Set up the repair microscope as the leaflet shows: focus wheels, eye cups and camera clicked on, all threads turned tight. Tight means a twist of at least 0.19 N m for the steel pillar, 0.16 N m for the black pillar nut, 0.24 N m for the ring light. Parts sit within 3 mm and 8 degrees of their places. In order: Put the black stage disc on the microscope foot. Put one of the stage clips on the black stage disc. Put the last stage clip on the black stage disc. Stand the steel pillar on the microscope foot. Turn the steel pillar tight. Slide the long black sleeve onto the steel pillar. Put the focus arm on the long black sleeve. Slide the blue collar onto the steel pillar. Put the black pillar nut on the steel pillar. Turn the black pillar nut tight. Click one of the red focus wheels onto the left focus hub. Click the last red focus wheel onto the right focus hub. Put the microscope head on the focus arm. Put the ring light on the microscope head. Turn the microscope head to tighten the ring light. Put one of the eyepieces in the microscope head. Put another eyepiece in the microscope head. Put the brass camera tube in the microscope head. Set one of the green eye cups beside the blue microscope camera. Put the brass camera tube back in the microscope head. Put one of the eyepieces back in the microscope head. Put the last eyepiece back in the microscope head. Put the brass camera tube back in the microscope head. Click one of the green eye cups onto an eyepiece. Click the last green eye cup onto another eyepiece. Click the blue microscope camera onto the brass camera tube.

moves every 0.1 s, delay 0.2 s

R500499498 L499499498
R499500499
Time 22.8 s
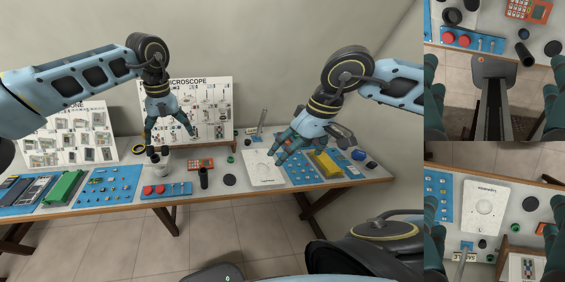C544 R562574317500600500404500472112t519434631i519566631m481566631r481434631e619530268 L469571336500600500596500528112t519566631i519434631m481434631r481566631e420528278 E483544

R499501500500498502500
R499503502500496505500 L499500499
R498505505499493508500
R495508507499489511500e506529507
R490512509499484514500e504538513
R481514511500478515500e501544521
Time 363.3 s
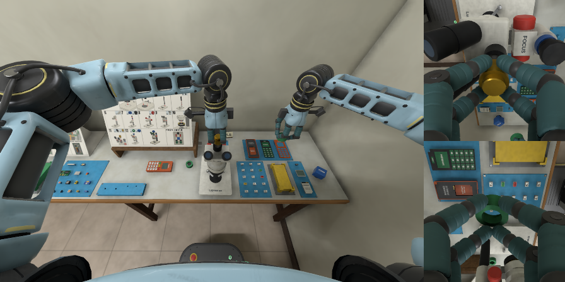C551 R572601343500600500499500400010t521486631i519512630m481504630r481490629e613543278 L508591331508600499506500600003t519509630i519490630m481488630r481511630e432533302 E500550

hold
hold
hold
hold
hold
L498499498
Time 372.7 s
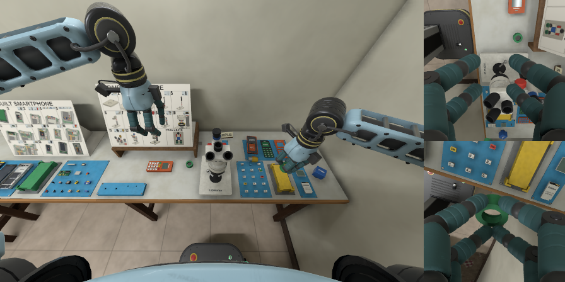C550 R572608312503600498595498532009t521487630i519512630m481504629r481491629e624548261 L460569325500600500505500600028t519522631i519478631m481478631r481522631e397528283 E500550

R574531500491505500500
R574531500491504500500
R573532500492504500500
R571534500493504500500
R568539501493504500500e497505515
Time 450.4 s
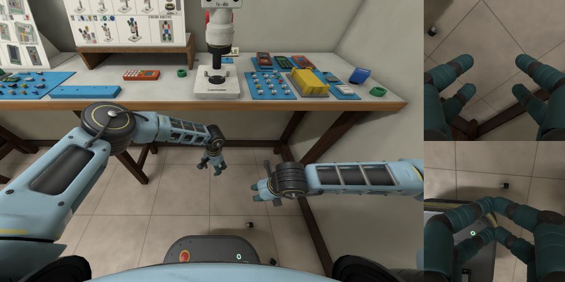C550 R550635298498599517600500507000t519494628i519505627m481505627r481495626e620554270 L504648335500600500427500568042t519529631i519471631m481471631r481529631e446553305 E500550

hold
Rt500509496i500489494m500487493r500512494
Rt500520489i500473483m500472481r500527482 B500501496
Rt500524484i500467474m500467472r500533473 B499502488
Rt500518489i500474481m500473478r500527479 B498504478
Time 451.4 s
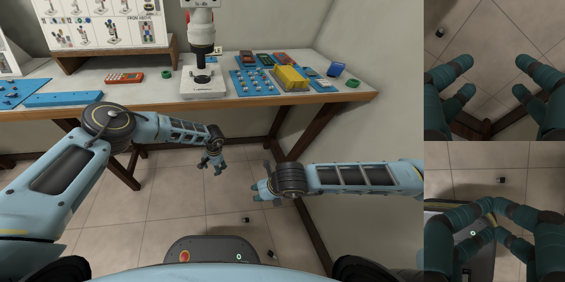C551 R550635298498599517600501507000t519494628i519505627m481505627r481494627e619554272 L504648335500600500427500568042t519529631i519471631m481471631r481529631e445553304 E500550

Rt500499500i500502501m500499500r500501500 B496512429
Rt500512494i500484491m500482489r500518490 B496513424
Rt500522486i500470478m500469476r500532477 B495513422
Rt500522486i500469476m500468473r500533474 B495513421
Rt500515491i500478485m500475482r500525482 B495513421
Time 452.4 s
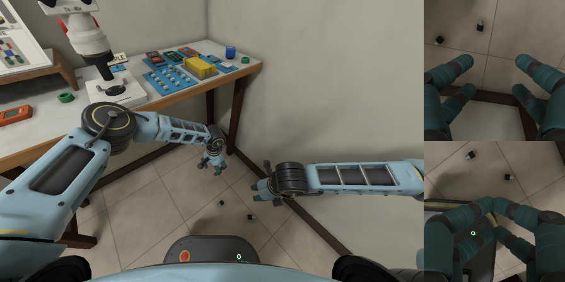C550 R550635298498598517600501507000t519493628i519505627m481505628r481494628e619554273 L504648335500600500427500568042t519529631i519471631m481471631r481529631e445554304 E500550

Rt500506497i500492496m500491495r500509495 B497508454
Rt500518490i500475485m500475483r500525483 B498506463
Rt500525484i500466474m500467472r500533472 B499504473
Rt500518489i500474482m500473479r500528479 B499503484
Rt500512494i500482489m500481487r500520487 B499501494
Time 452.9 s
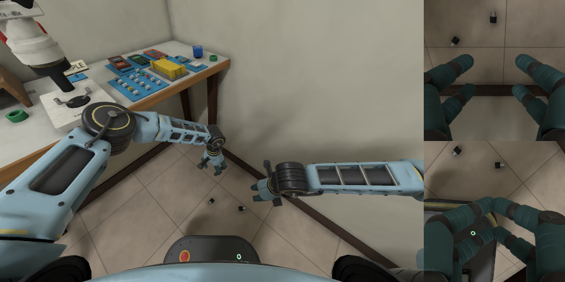C550 R550635298498599517600500507000t519494627i519504626m481504627r481494627e619554271 L504648335500600500427500568042t519529631i519471631m481471631r481529631e446554305 E500550

Rt500506497i500491495m500489493r500511494
Rt500500501i500500501m500498500r500502500
Rt500496502i500506503m500502502r500497502
Rr500498502
hold
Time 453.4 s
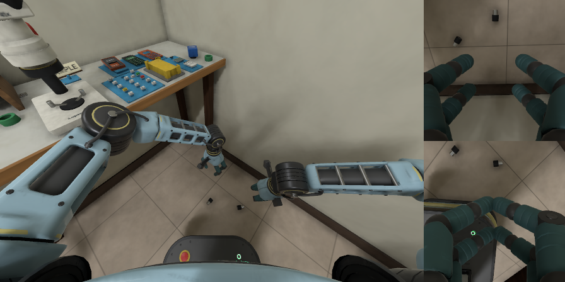C550 R550635298498599517600501507000t519493629i519506627m481506628r481493627e619554270 L504648335500600500427500568042t519529631i519471631m481471631r481529631e446554305 E500550

Rt500511495i500485492m500483491r500517491
Rt500522487i500470479m500469477r500531478
Rt500523485i500468474m500466472r500534472
Rt500515491i500477484m500474481r500526481
Rt500509495i500485491m500483489r500517489
Rt500503499i500494497m500491495r500508495
Rt500496502i500504502m500501501r500499501
Rt500495502i500506502m500502501r500498501
R499503499e499504501 L499503499e500504500
R499507499t500504499i500495498m500494497r500506497e500508500 L499507499e500508500
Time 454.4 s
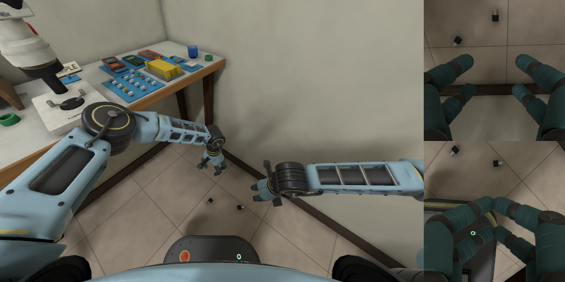C550 R550635298498599517600500507000t519492629i519507628m481506629r481493628e620554270 L504648335500600500427500568042t519529631i519471631m481471631r481529631e446554305 E500550

R500512500t500516492i500478488m500479486r500521486e500513500 L500512499e500514500
R500516500t500525484i500466475m500469472r500532473e500516500 L500516500e501518500
R500520500t500520487i500472479m500472476r500528477e500520501 L500520500e501522500
R499524499t500513492i500480487m500480485r500520485e499524501 L499524500e501525500
R499528499t500507497i500489494m500487493r500512493e499526502 L499529499e502528500
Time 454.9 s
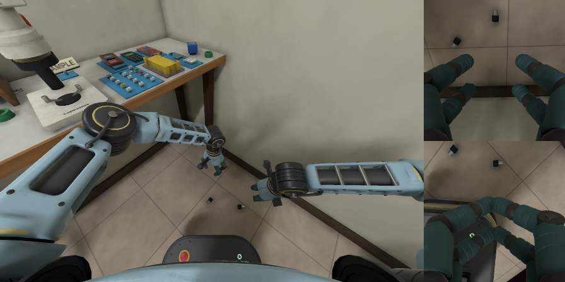C550 R550635298498599517600500507000t519495628i519504626m481504627r481495627e619553270 L504649335500600500427500568042t519529631i519471631m481471631r481529631e446553305 E500550

R499528499t500501500i500498499m500496499r500504499e499526501 L499528499e501527500
R500524500t500496502i500506502m500503502r500497502e500523501 L500524499e501524500
R500523499m500502502r500498502e500524500 L500522500e500524500
R500525499i500504502e500526500 L500524500e500527500
R499527499t500505498i500493497m500491496r500509496e500528501 L499527500e500529500
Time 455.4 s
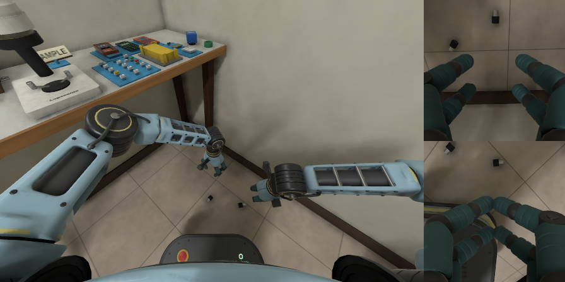C550 R550637298498599517600500507000t519492629i519507627m481507628r481492628e619553270 L504650335500600500427500568042t519529631i519471631m481471631r481529631e447554305 E500550

R499527500t500517491i500476486m500475484r500525485e500528501 L499528500e500529500
R499527500t500525484i500466474m500465472r500535473e500528500 L499527499e500528500
R500523499t500522485i500470476m500468472r500532473e500524500 L500523499e500524500
R500523499t500517490i500476483m500473480r500526480e500524500 L500523499e501525500
R500523499t500511494i500484490m500481487r500518488e500524500 L500523500e501525500
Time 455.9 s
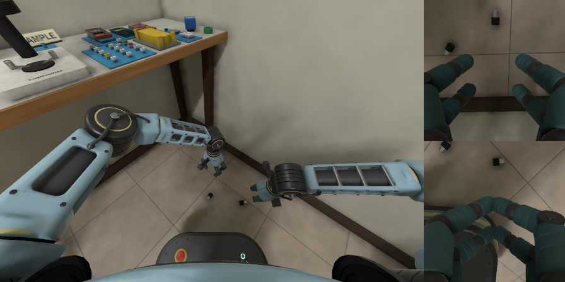C551 R550637298498599517600500507000t519495628i519504626m481504628r481495627e619553270 L504650335500600500427500568042t519529631i519471631m481471631r481529631e447554305 E500550

R500525500t500504498i500493496m500490494r500510494e500526500 L500525500e500527500
R500526500t500498501i500502501m500499500r500501500e500527501 L500526500e500528500
R499528500t500496502i500506502m500502501r500497501e499528501 L499528499e500529500
R499525499t500496502i500505502r500498501e499525501 L499525499e500525500
R499523499t500499501i500502502e500523500 L499523500e500523500
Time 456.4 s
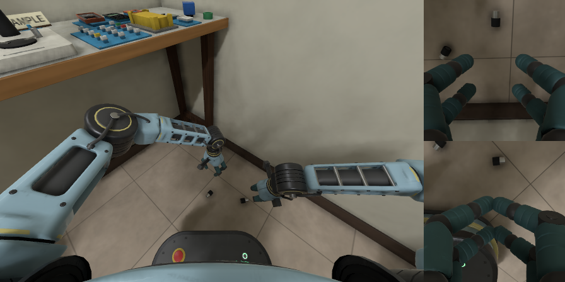C550 R550636298498599517600500507000t519492629i519506627m481506628r481493628e619553270 L504650335500600500427500568042t519529631i519471631m481471631r481529631e447553305 E500550

R500520499t500508497i500490496m500491495r500510495e500521500 L500520500e501522500
R500521500t500519490i500474485m500475484r500525484e500522500 L500521500e500523500
R500523500t499525484i500466474m500467472r500533473e500524500 L500523499e500525500
R500524500t499519488i500473480m500472478r500528479e500525500 L500523499e500525500
R500524500t500513493i500481488m500480486r500520487e500525500 L500524500e500525500
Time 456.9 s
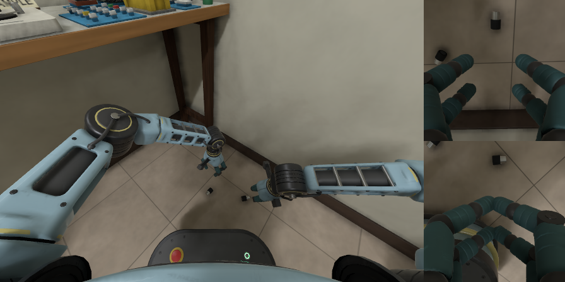C550 R550637298498599517600500507000t519495628i519505627m481505628r481494627e619553270 L504650335500600500427500568042t519529631i519471631m481471631r481529631e447554305 E500550

R500525500t500506496i500490494m500489493r500511493e500525500 L500525500e500526500
R499526499t501500500i500499499m500498499r500502499e500527501 L499527500e501528500
R499527499t500496502i500505502m500502502r500497502e500528501 L499527500e500528500
R500527499e500528500 L500527500e500528500
R500527500m500501501r500499501e500528500 L500527500e500529500
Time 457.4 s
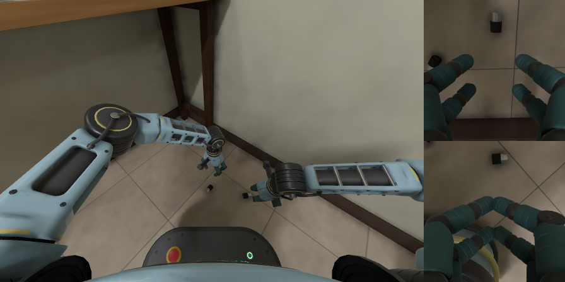C550 R550636298498599517600500507000t519493629i519506627m481506628r481493627e619553270 L504650335500600500427500568042t519529631i519471631m481471631r481529631e447553305 E500550

R500527500t500508496i500489495m500487494r500513494e500528500 L500527499e500529500
R500527500t500519489i500474483m500473481r500528482e500528500 L500527499e500528500
R500526500t500524484i500467474m500466471r500534472e500528500 L500526499e500528500
R500524500t500517490i500476483m500473480r500527481e500527500 L500524500e500527500
R499521500t500510494i500484490m500482488r500518488e501525499 L499521500e499525501
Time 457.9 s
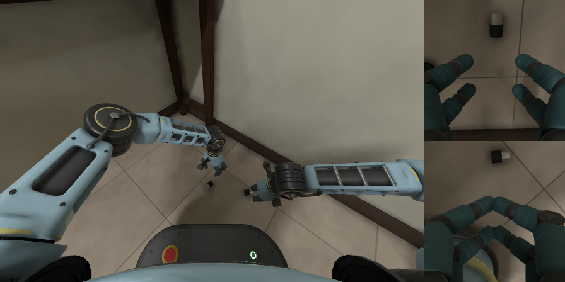C550 R550636298498599517600500507000t519495628i519504627m481504628r481495628e619553270 L504650335500600500427500568042t519529631i519471631m481471631r481529631e447553305 E500550

R499517500t500504498i500493496m500490494r500510494e500521499 L499517500e498521501
R500513500t500498501i500503501m500499500r500500501e500515500 L500513500e500515500
R500508500t500496502i500505502m500502501r500497501e500509500 L500508500
Rr500498501
Rt500506498i500492497m500491495r500509495
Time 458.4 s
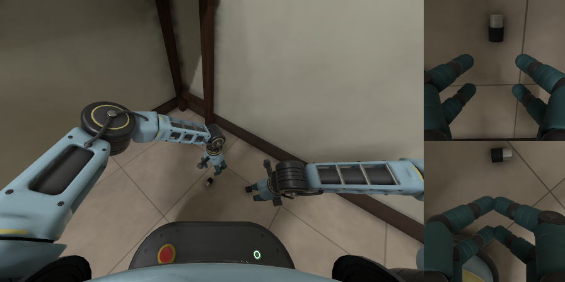C551 R550634298498599517600500507000t519493629i519506627m481506628r481493628e620553270 L504648335500600500427500568042t519529631i519471631m481471631r481529631e446553305 E500550

Rt500518490i500476485m500475483r500525483
Rt500525484i500467474m500467472r500533472
Rt500519488i500473480m500473478r500528478
Rt500512493i500482488m500481486r500520487
Rt500506497i500490495m500489494r500511494
R499503502500503500500t500502498i500494496m500492495r500507495 L500504499
R497508507499509501500t500490501i500509501m500507501r500492501 L500511500
R496513513498518503500t500476503i500525504m500525504r500476504 L501522500
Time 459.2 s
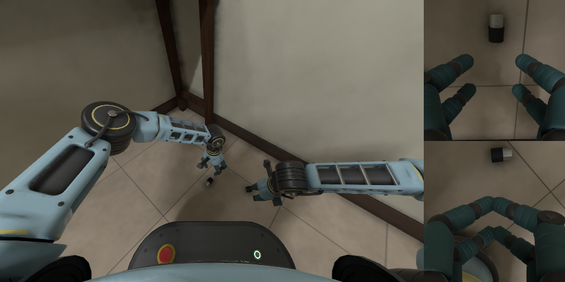C550 R550635298498599517600500507000t519494628i519505627m481505627r481495627e620554270 L504648335500600500427500568042t519529631i519471631m481471631r481529631e446553305 E500550

R494518518496528504500t500473503i500530504m500531504r500471504 L501533500
R494521521495535505500t500482502i500522503m500523503r500478503 L501536500
R494521521495540505500t500494501i500510501m500511501r500490501 L501532500501501499500
R494521520496541504500i500502500m500502500r500498500e485513516 L500522500
R494520518496542503500t500502500i500499500m500499500r500501500e485513515
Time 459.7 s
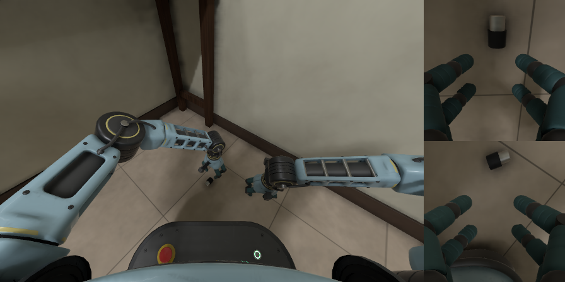C551 R548641304499599513597504477047t519467631i519530631m481531631r481469631e616557276 L505658335500600499427500568042t519529631i519471631m481471631r481529631e450561304 E500550

R494521518496542503500m500498500r500502500e485513514
R495522517495543503500t500502499i500498500m500498500r500502500e485515512
R495524517495542502500m500498500r500502500e485516511
R495526516496541501500t500502500r500502500e484518510
R496527512497535500500i500499500m500498500e484518509
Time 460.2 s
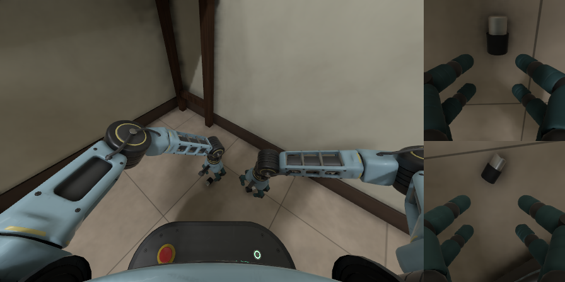C551 R546651312500600506563505422048t519468631i519532631m481532631r481468631e609563282 L505664335500600500427500569042t519529631i519471631m481471631r481529631e451565303 E500550

R498526508498527500500i500499500
R499520504499516500500r500501500
R499511502500508500500r500501500
Rt500501500i500498501m500499500r500502500
hold
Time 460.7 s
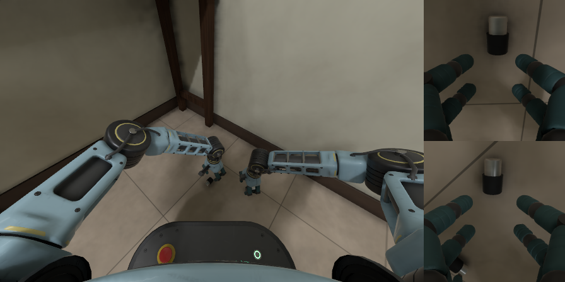C551 R544662317500600500519500402044t519470631i519531631m481530632r481469631e603570286 L505664335500600500427500569042t519529631i519471631m481471631r481529631e451564303 E500550

Ri500499500r500501500 L500500500
hold
R500500500 L500501500
R500503500 L499503500
R499508500 L499507501
R498514500 L498513501
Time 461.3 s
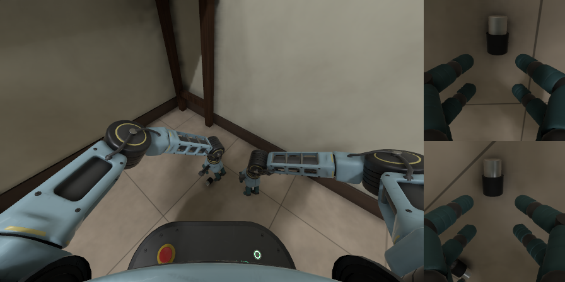C551 R544663318500600500516500401042t519471631i519529631m481530632r481471631e603571286 L505664335500600500427500569042t519529631i519471631m481471631r481529631e451565303 E500550

R498518500 L498517501
R498521501 L498520501
R499521500 L499519501
R500518500 L500517500
R500514499500500501500 L500513500
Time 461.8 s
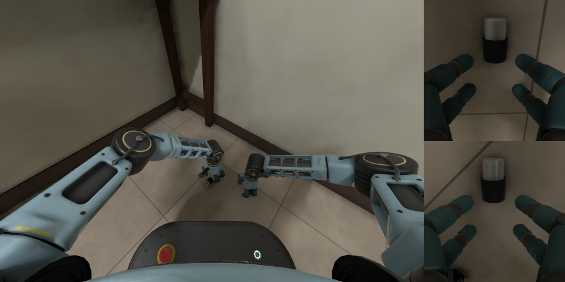C551 R543671318500600500516500401042t519471631i519529631m481530632r481471631e600574286 L504671336500600500427500569042t519529631i519471631m481471631r481529631e453569302 E500550

R500509500 L500508500e502513495
R500505500 L500505500e500510496
Le500506498
hold
hold
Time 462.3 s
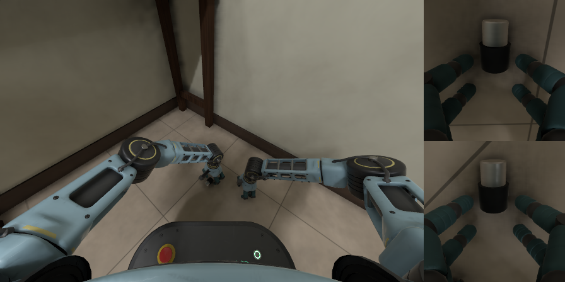C551 R543676318499600500516500401042t519471631i519529631m481530632r481471631e598577286 L504676336500600500427500569042t519529631i519471631m481471631r481529631e454575300 E500550

Rt500506500i500494500m500493500r500506500
R501500499i500490500m500489500r500511500
Rt500506500i500495500m500494500r500506500
Rt500506500i500495500m500494500r500506500
Rt500503499i500496499m500495499r500504499
Rt500506498i500491497m500491497r500509497
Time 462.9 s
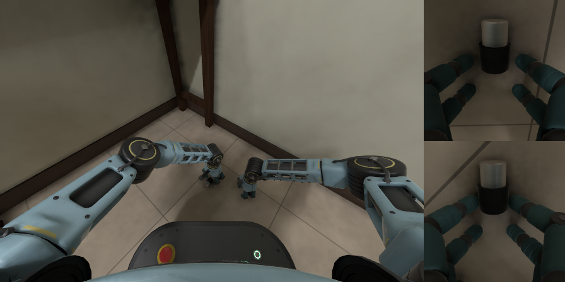C551 R544676317499600500516500401029t519477631i519522631m481522632r481478631e598577286 L504676336500600500427500569042t519529631i519471631m481471631r481529631e454576300 E500550

Rt500508497i500486496m500487495r500512496
Rr500510496
Rt500509498i500486496m500492498r500507498
hold
Rm500499500
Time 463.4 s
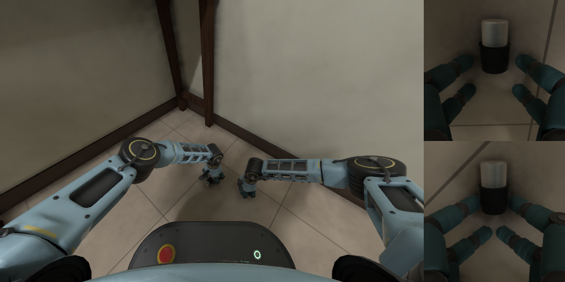C551 R544676317499600500516500401025t519479631i519520631m481508627r481491627e598577286 L504676336500600500427500569042t519529631i519471631m481471631r481529631e454576300 E500550

Rt500508497i500488496m500501500r500499500
R501498500500500501500t500506498i500490497m500503501r500497501
R502497500500500503500t500504499i500492498m500505502r500495502
R504495501499500506500t500505499m500504501r500497501
R505493501498500508500t500507498i500489497m500500499r500501500
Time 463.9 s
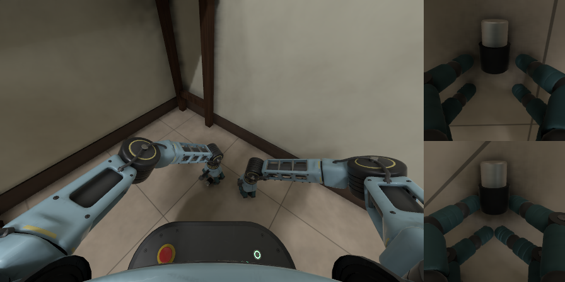C551 R544676317499600500516500401025t519479631i519521631m481508628r481491628e598577286 L504676336500600500427500569042t519529631i519471631m481471631r481529631e454576300 E500550

R507491501498500509500m500498499
R507490501499500510500t500509498i500487496m500496499r500504499
R508490501499500510500
R508491502498500510500
R509492502498500509500t500507498i500489497m500502501r500499500
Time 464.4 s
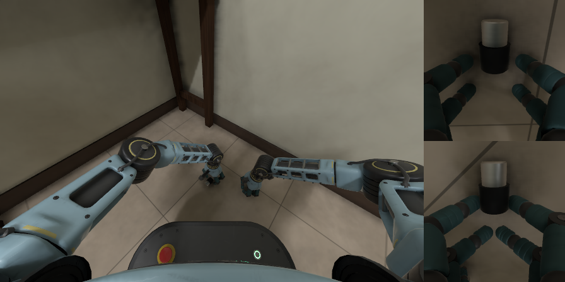C551 R546673318486599498516500401025t519480631i519521631m481508628r481491628e604575282 L504676336500600500427500569042t519529631i519471631m481471631r481529631e454576300 E500550

R510493502498500509500t500505499i500491498m500504502r500496501
R510493502498500510500t500504499i500493498m500505502r500495502
R511494502498500510500t500503499i500494499m500505502r500495502
R512495502498500510500m500504501r500496501
R512496502499500510500t500503499i500495499m500504501r500496501
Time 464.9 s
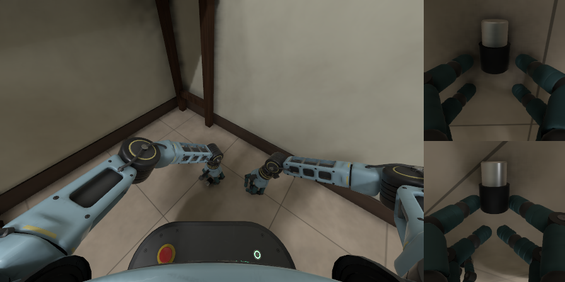C551 R550670319471596495517500401026t519479631i519521631m481511629r481488629e610573277 L504676336500600500427500569042t519529631i519471631m481471631r481529631e454576300 E500550

R512497502499500510500
R512498502499500510500i500493498m500501500r500499500
R511499502498500509500t500506499i500490497m500496499r500504499
R509500501499501508500t500507498i500489496m500494498r500506498
R507500501499501505500i500488496
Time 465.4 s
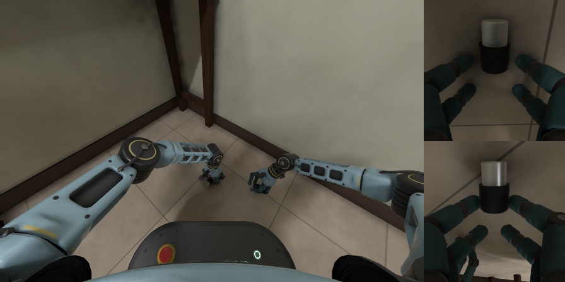C551 R555668319457590493517500401026t519479631i519521632m481515630r481485630e613574272 L504676336500600500427500569042t519529631i519471631m481471631r481529631e454576300 E500550

R505500500500500503500t500506498i500491497m500498499r500501499
Rt500505499i500493498m500502501r500498501
R501499500500500501500t500504499i500494498m500504501r500496501
Rt500503499
Ri500495499m500503501r500497501
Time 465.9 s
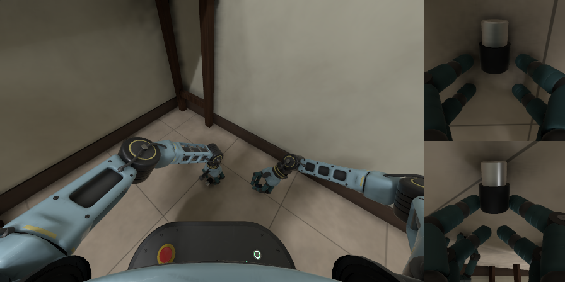C551 R557669320451587492516500401026t519479631i519521631m481511629r481488629e614575271 L504676336500600500427500569042t519529631i519471631m481471631r481529631e454576300 E500550

Rt500504499i500493498m500501500r500499500
Rt500507498i500488497m500495499r500505499
R500499500500500501500t500509497i500486495m500493497r500507497
R500498500499500504500r500507498
R501498501499500508500t500508498i500488496m500498499r500502499
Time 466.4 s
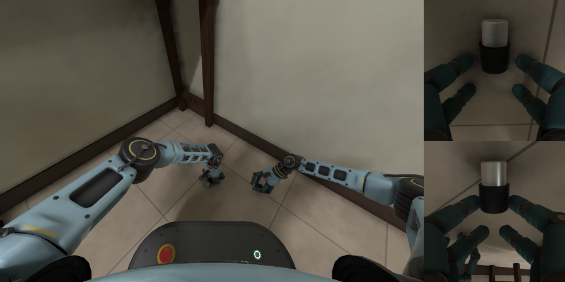C551 R557669320450586492516500401025t519479631i519521631m481512629r481488629e614575270 L504676336500600500427500569042t519529631i519471631m481471631r481529631e454576300 E500550

R502498500498500511500t500506499i500490497m500501501r500499501
R503498501498500513500i500491497m500503501r500497501
R503497500498500515500t500505499i500492498m500503502r500496502
R504498500498500516500t500504499i500493499m500504502r500496502
R504498500498500516500i500494499m500504502r500496502
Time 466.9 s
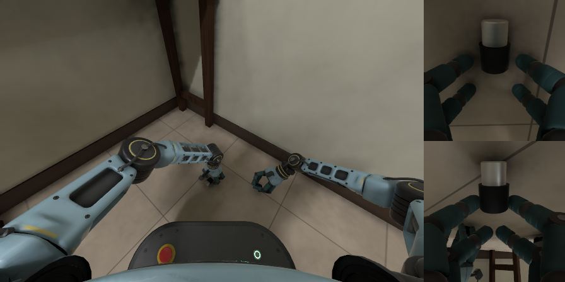C551 R558668320438578490516500401025t519479632i519521631m481510628r481490628e614577269 L504676336500600500427500569042t519529631i519471631m481471631r481529631e454576300 E500550

R503499501497500515500t500503499i500495499m500504501r500496501
R503499501498500513500
R502500500498500511500m500502500
R502501500499500507500i500496498m500502500r500498500
R503500500499500504500i500494498m500499500r500500499
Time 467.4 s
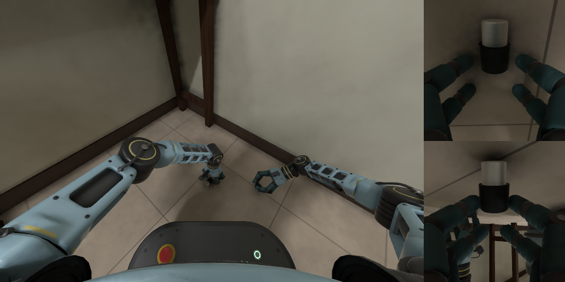C551 R559667320422561487516500401026t519479631i519521632m481515630r481485630e610583269 L504676336500600500427500569042t519529631i519471631m481471631r481529631e454576300 E500550

R504500500t500505499i500491498m500497499r500503499
R505500501t500508498i500487497m500493498r500507498
R506500501t500509497i500486495m500492497r500508497
R507500501t500508498i500488496m500495498r500505498
R507500501t500506498i500490497m500501500r500499500
